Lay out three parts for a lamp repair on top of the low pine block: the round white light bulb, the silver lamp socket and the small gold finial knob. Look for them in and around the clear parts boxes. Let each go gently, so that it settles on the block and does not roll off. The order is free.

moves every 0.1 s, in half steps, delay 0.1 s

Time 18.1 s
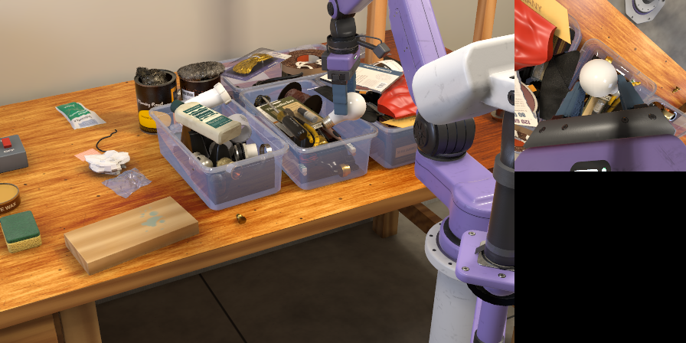C530 R546676625506600498465500406060e559588570

R442446470499504504500
R422466458500504508500
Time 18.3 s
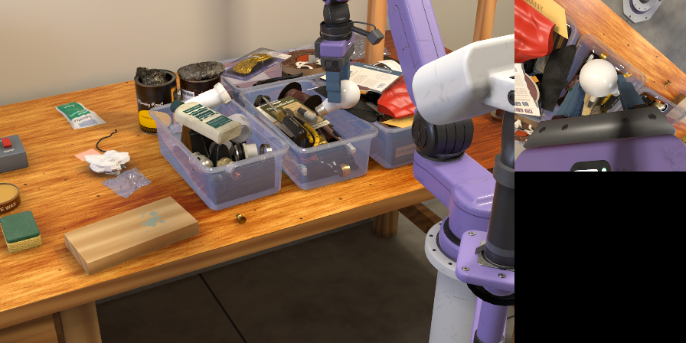C530 R541669622506600498464500407060e558585566

R412490449500506508500
R409508446500506508500
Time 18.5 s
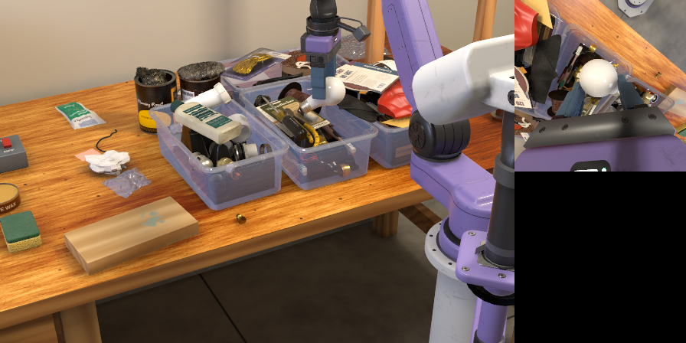C530 R531666617502600498462499407060e555582562

R409518446500504508500
R409520446500504506500
